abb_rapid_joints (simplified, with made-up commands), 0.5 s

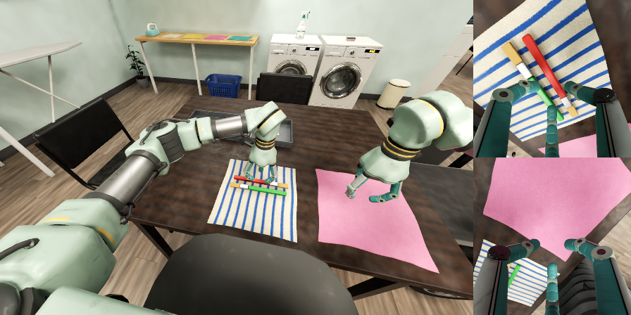R joints 88 53 -78 113 -131 125 16, 450 -272 131, 0 0 -100, -100 0 0, 46, tips 0 -31 146, 27 16 146, -26 15 146. L joints 79 13 -79 86 -143 120 30, 518 12 52, 0 0 -100, 100 -1 0, 46, tips 0 31 147, 27 -15 147, -26 -16 147. Torso joints 241. Base. Camera 107 15 536, 70 15 -70, 20 -98 0
T_ROB_R: MoveAbsJ [87.8,53.4,-77.5,113.2,-131.1,124.7,16.1], v10, fine, tool0;
T_ROB_R: g_MoveTo 45.6;
T_ROB_R: Set_thumb [0.0,-30.9,146.3];
T_ROB_R: Set_index [26.6,15.7,146.4];
T_ROB_R: Set_middle [-26.4,15.5,146.2];
T_ROB_L: MoveAbsJ [79.3,12.5,-79.0,85.9,-142.6,120.3,29.7], v10, fine, tool0;
T_ROB_L: g_MoveTo 45.9;
T_ROB_L: Set_thumb [0.0,31.1,146.9];
T_ROB_L: Set_index [27.0,-15.1,146.9];
T_ROB_L: Set_middle [-26.5,-15.6,146.9];
Set_torso [241.1];
Set_base [0.0,0.0,0.0];

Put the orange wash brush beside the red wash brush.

T_ROB_R: MoveAbsJ [87.8,53.2,-77.5,113.3,-131.0,124.8,16.3], v10, fine, tool0;
T_ROB_R: g_MoveTo 45.9;
T_ROB_R: Set_thumb [0.0,-30.9,146.2];
T_ROB_R: Set_index [26.8,15.8,146.3];
T_ROB_R: Set_middle [-26.9,15.6,146.1];
T_ROB_L: MoveAbsJ [80.0,12.7,-79.0,86.1,-142.2,120.7,29.5], v20, fine, tool0;
T_ROB_L: Set_thumb [0.0,31.3,146.9];
T_ROB_L: Set_index [26.3,-15.3,146.9];
T_ROB_L: Set_middle [-26.4,-15.4,146.9];
